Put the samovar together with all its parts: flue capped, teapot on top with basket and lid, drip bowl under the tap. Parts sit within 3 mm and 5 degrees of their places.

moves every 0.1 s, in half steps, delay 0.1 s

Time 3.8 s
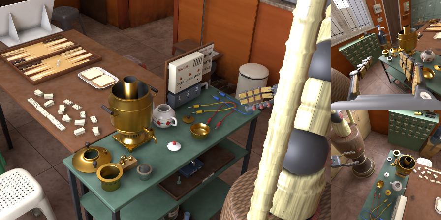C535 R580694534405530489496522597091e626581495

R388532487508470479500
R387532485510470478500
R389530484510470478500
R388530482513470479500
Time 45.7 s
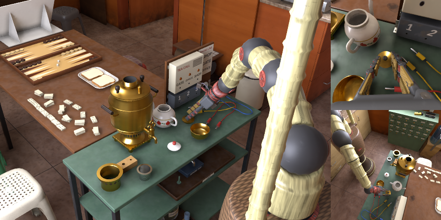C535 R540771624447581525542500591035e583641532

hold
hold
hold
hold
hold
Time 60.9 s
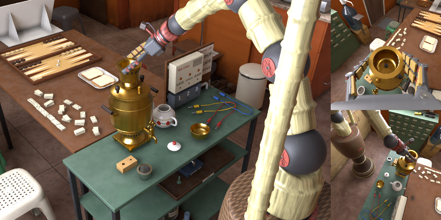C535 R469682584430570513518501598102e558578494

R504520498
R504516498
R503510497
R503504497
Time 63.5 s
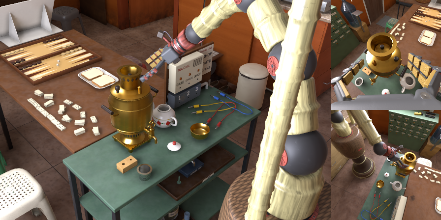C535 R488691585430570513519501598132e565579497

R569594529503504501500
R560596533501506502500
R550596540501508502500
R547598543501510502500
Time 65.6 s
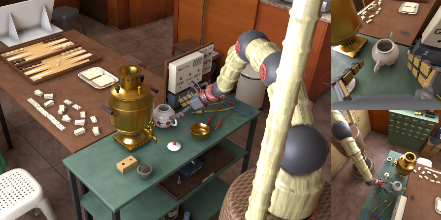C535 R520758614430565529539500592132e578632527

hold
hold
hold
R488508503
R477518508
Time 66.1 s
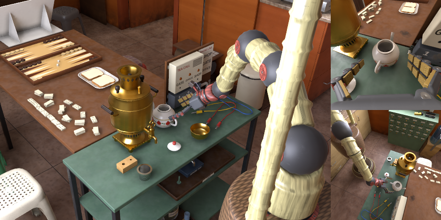C535 R519758614430565529539500592132e577633527

R469528509
R467526510
R469524509
R471520508
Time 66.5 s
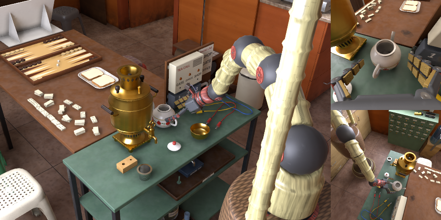C535 R514764616430565529538500592132e574638528

R473520509
R473520507
R473518507
R478518505
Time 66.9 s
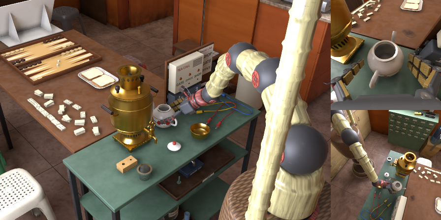C535 R508769619430565529538500592132e570646529

R486510504
R496500500
hold
R500494496500500500470
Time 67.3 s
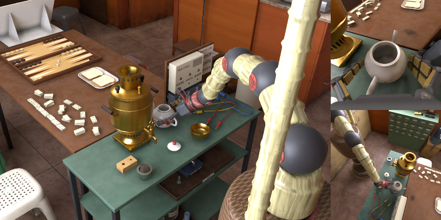C535 R505771620430565529538500592132e569648529

hold
hold
hold
R501496497
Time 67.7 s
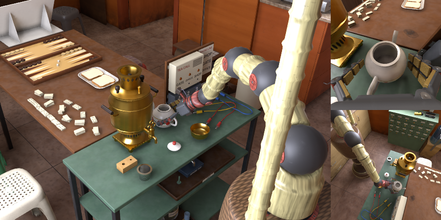C535 R505771619430565529538500592128e569649529

hold
hold
hold
hold
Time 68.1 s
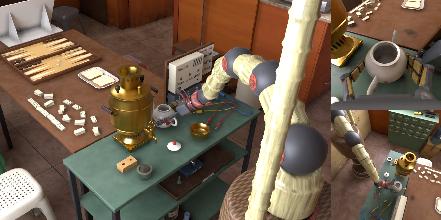C535 R505771620430565529538500592114e569649529

hold
hold
hold
R498478496
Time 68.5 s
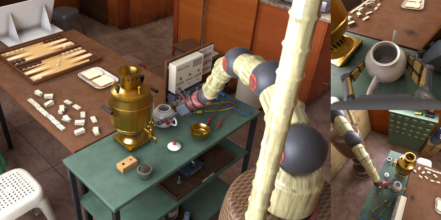C535 R505771620430565529538500592114e569649529

R501456497502502499500
R507424501502510499500
R519404503499518498500
R526392504497524497500
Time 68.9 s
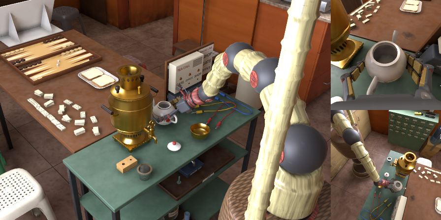C535 R507763620432565533543499590114e569636527

R531386506498528496500
R528386505498532496500
R525384502496534495500
R517382499496536495500
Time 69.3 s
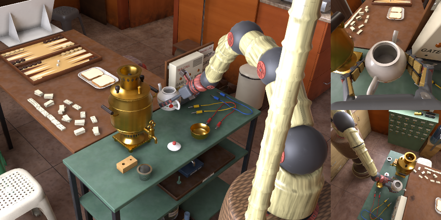C535 R513741621441567545561499580114e569615519

R512380497496538495500
R504382490497538497500
R498380486497538497500
R491382480497538497500
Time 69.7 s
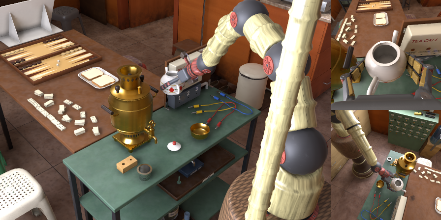C535 R515722621454569556577500564114e567600510

R485384474497538499500
R474392465497538499500
R469396459500538500500
R463402453500540500500
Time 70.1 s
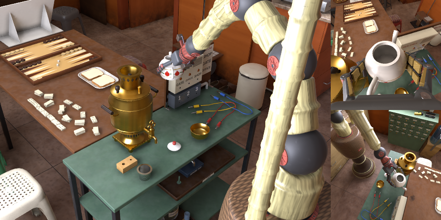C535 R513700617471571564591500541114e563583497

R459408444500540500500
R453414435500538500500
R449422431502538499500
R447432422504538500500
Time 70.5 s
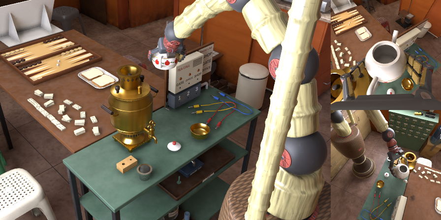C535 R503680605492571570599500512114e555572480

R444444415504538500500
R447458407504538500500
R450470404506538499500
R459484402508536499500
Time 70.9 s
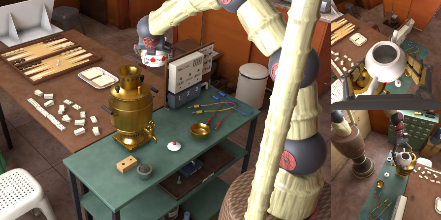C535 R493670588511569572599500485114e547570470

R466496406508534499500
R481504425506528499500
R490506450504520500500
R499502477502512499500
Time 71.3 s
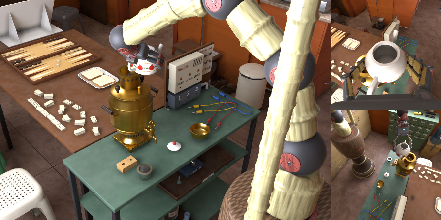C535 R486670572525565572594501466114e540571466

R501498493
hold
hold
hold
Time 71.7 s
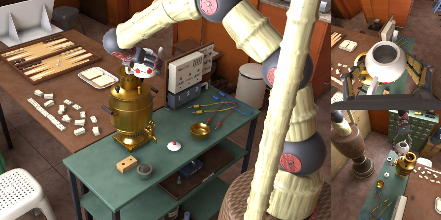C535 R486671570529565570592501461114e538573466

hold
hold
R506496499
hold
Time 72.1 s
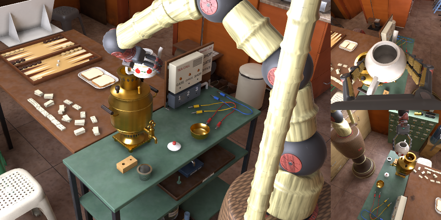C535 R486671569529565571592501461114e538573465

hold
hold
hold
R491496510
R477500523
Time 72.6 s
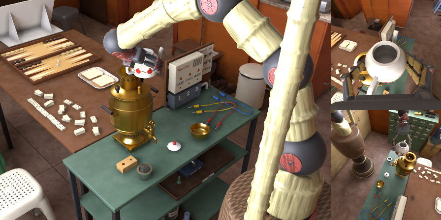C535 R486671569529565571592501461114e538573465

R463504535
R454506541
R452504545
R455502543
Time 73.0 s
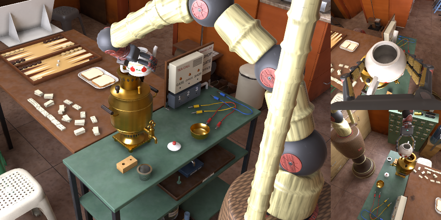C535 R479673576530565570592500460114e532578470

R461506536
R471512528
R485516515
R496516506
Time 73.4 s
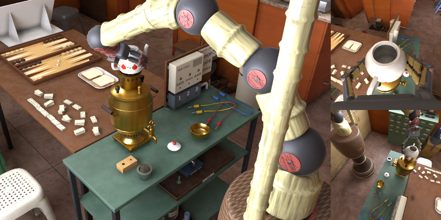C535 R470675584530565570592500460114e526586476

hold
hold
hold
hold
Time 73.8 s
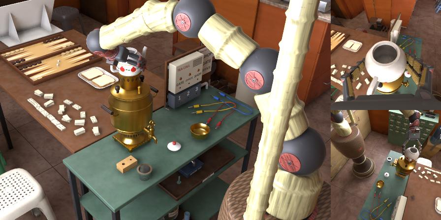C535 R470678585529564571592501461114e525588477

R502496499
R501498502500500500518
hold
R504496498
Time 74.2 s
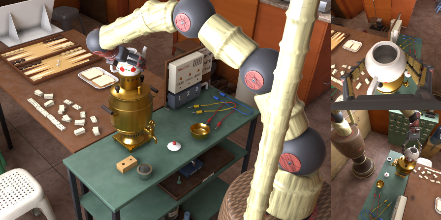C535 R469678585529564571592501461114e524588477

hold
hold
hold
hold
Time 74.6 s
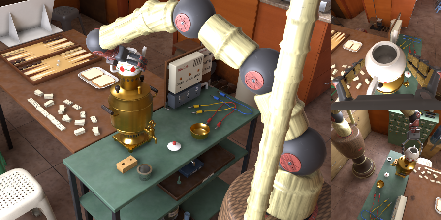C535 R469678585529564571592501461132e525588477

hold
R498484486
R492470471
R486456458
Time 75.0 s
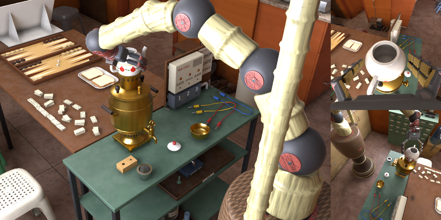C535 R468676583529564571592501461132e525587475

R486454452
R485452450500498500500
R484456448500496500500
R485470445502488499500
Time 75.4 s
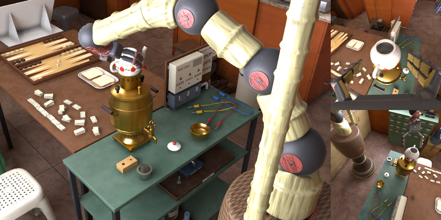C535 R464667573528564571593501462132e526581469

R488492440504478498460
R494524440506468499460
R499550442506462499460
R507576449504460500500
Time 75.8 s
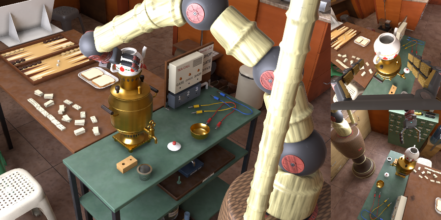C535 R462669562516562577598501478132e529576462

R509588455504460498500
R512598458502460499460
R513598460500460500462
R517596462496460500500
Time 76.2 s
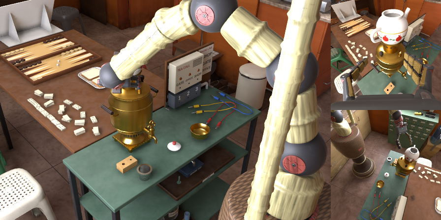C535 R463690552492559580600501510105e535577458

R519592464493460499500
R522590465488460498500
R525588466486462497500
R525582466484462494500
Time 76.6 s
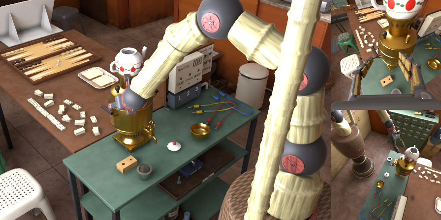C535 R466707546474564573594500533084e538580459

R525576468483464492500
R524568470480466489500
R527566471477468488500
R528558473479468485500
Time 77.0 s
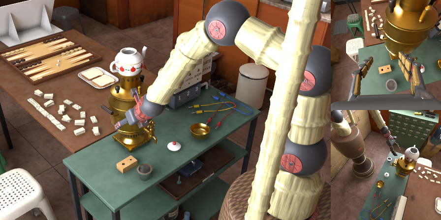C535 R470723539463574556584499555084e543586462

R531554471478470483500
R529548472479472481500
R528548473478472479500
R527546476479474476500
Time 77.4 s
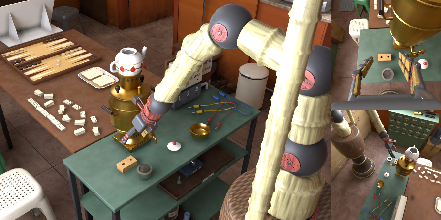C535 R476735534464585537570499571084e546590466

R526542478479476476500
R526540478481476476500
R528540479480474474500
R528540479482474473500
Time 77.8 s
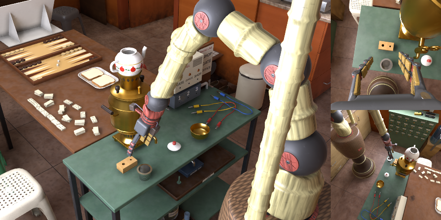C535 R480744529474595519557499582084e537588478

R526538485484476472500
R521534487486476473500
R517530488489476474500
R512524493491478480500
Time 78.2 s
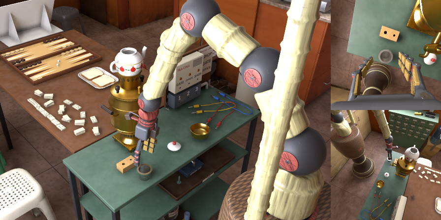C535 R485752526491600505541499591084e529591486

R509518496494484485500
R506508499497490493500
Re495520498
R502496499
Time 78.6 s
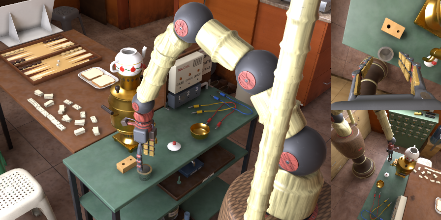C535 R486756526500600501532499595084e525597488

hold
hold
hold
hold
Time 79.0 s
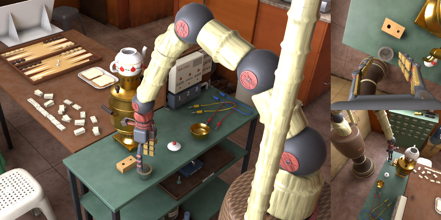C535 R486756526500600501532499595084e525597487

R500498500
hold
hold
hold
R504508498
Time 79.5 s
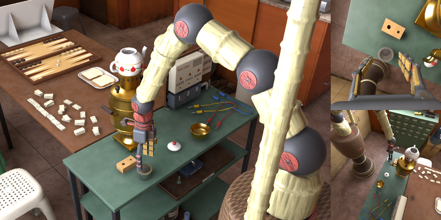C535 R486756526500600501532499595084e525597487

R506520498
R506532498
R504532498
R504532498
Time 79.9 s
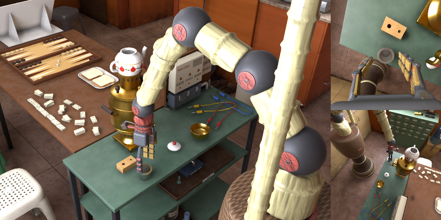C535 R486761526500600501532499595084e524600489

R502524499
R502514499
hold
hold
